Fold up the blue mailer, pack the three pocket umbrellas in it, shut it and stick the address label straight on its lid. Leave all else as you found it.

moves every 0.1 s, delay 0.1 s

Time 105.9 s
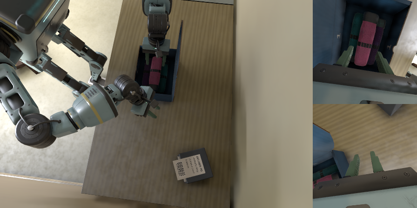C571 R497722316547586483466500406030e406665285 L497723375497597475401500512061e491672465

R496500489500503500500 B495495514
R496500487500503500500 B494495516
R495500486500504500500 B493494518
R494500485500504500500 B493494520
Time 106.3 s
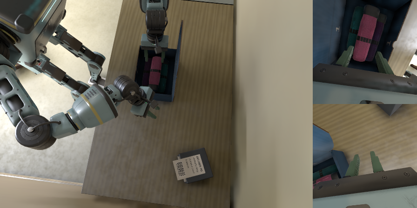C571 R497722316547586483466500406030e407665283 L496723381498597474400500507061e485672470

R494500484500504500500 B493494521
R495500483500504500500 B492493522
R495500483500505500500e492496494 B492493523
R493499482500505500500 B492493523
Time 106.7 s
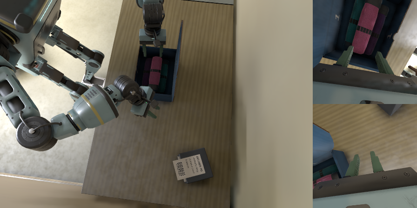C571 R498722316547587483466500406030e408665282 L494723388500597474400500500061e477672476

R494499482500505500500 B492493523
R494501483500504500500 B491493523
R494500483500504500500 B492493522
R494500484500504500500 B492493521
